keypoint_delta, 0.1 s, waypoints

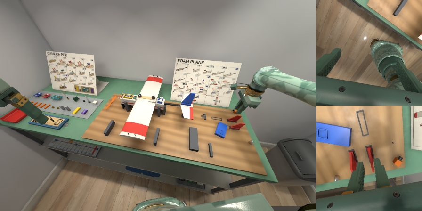R 452 447 396, 0 100 0, 20 0 98, 21. L -379 235 165, 0 100 0, 99 0 14, 110. Base. Head -8 46. Camera 565, 0 72 69, 100 0 0

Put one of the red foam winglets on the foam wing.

R499509500499501501501501501 L500500499499500502499500502 B500500499
